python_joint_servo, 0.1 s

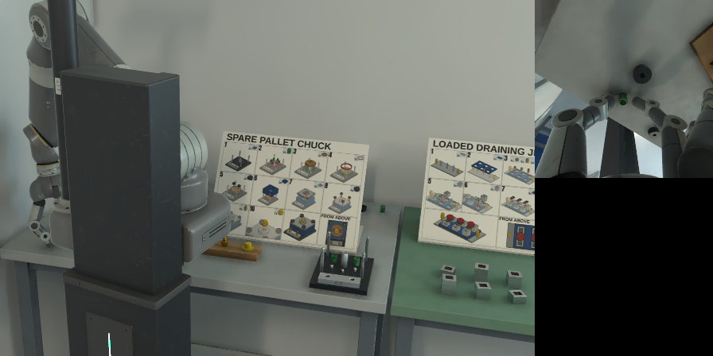R joints -87 46 -17 106 8 46 80, 201 463 776, -4 -14 -99, 82 -57 5, 27, tips 0 -26 176, 30 125 157, 0 24 178, -30 124 157. Torso joints 742. Base. Camera -1080 -783 1575, 84 42 -34, 45 -89 3
arm.servo_j([-1.518, 0.809, -0.301, 1.855, 0.145, 0.796, 1.403])
arm.gripper.move(0.027)
arm.move_thumb(0.000, -0.026, 0.176)
arm.move_index(0.030, 0.125, 0.157)
arm.move_middle(0.000, 0.024, 0.178)
arm.move_ring(-0.030, 0.124, 0.157)
torso.move(0.742)
base.move(0.000, 0.000, 0.000)

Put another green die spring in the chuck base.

arm.servo_j([-1.519, 0.810, -0.301, 1.854, 0.145, 0.796, 1.404])
arm.gripper.move(0.019)
arm.move_thumb(0.000, -0.022, 0.176)
arm.move_middle(0.000, 0.020, 0.178)
